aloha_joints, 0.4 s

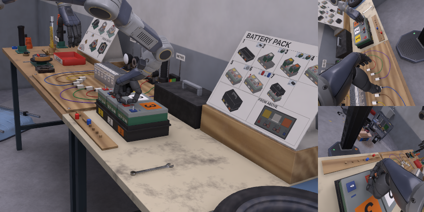R joints 33 78 -121 48 -44 78 53, 478 -220 104, 0 -1 -100, -64 77 0, 0, tips 17 35 106, 19 55 108, 6 43 66, -10 41 59, -21 40 53. L joints 68 67 -79 99 85 -88 -47, 420 270 251, -7 25 -97, -25 93 26, 85, tips 15 3 124, 21 -97 125, 4 -97 125, -12 -98 122, -27 -94 107. Torso joints 685. Base. Camera -91 -1344 534, 50 80 -32, 86 -51 6
[1.188, 1.171, -1.382, 1.728, 1.479, -1.544, -0.825, 0.88, 0.015, 0.003, 0.124, 0.021, -0.097, 0.125, 0.004, -0.097, 0.125, -0.012, -0.098, 0.122, -0.027, -0.094, 0.107, 0.570, 1.357, -2.114, 0.840, -0.771, 1.365, 0.929, 0.00, 0.017, 0.035, 0.106, 0.019, 0.055, 0.108, 0.006, 0.043, 0.066, -0.010, 0.041, 0.059, -0.021, 0.040, 0.053, 0.685, 0.000, 0.000, 0.000]

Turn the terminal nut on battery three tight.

[1.188, 1.171, -1.382, 1.728, 1.479, -1.544, -0.825, 0.89, 0.015, 0.003, 0.124, 0.021, -0.097, 0.125, 0.004, -0.097, 0.125, -0.012, -0.098, 0.122, -0.028, -0.097, 0.106, 0.857, 1.396, -2.157, 1.196, -0.709, 0.834, 1.499, 0.00, 0.018, 0.039, 0.104, 0.020, 0.049, 0.105, 0.006, 0.044, 0.064, -0.010, 0.042, 0.057, -0.021, 0.041, 0.052, 0.685, 0.000, 0.000, 0.000]
